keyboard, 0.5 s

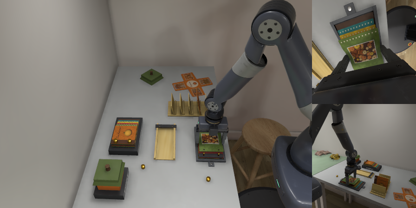R 190 833 702, 0 100 0, 100 0 -6, 96. Base. Camera 869, -3 66 75, 100 5 0

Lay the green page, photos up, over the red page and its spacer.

> r8 s2 x1
